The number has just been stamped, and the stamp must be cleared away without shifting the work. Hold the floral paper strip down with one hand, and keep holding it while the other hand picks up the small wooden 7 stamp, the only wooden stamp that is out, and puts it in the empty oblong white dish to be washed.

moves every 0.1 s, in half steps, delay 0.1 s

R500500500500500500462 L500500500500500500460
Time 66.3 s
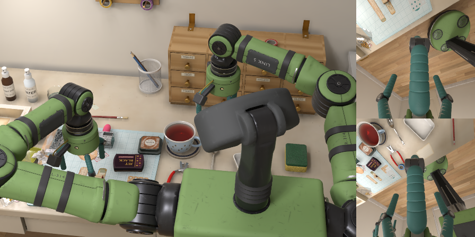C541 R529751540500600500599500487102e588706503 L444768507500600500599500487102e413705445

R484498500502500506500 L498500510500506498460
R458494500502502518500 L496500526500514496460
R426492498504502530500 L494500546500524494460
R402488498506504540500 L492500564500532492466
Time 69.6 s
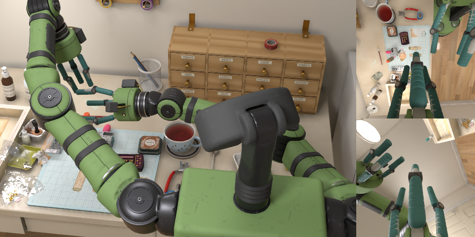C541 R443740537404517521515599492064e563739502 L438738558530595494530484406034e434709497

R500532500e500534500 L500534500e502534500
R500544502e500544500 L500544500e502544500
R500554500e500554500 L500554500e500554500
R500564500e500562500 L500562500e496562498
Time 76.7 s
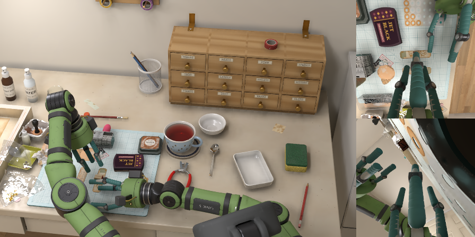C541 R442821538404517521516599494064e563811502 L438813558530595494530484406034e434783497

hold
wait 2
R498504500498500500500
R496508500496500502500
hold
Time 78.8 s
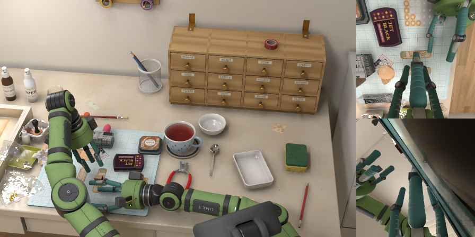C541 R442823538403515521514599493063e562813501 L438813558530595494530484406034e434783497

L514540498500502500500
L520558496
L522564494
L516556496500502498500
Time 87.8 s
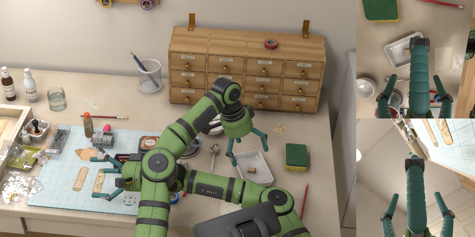C541 R443804537403516521515599492102e564799502 L551803558530595494530484406102e490773513

hold
hold
hold
hold
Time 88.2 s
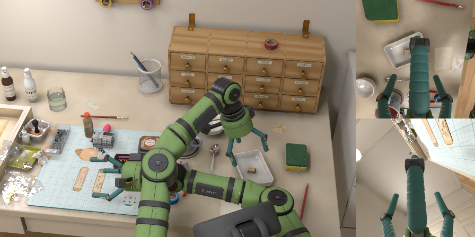C541 R443804537403516521515599492102e564799502 L551803558530595494530484406102e490773513

done
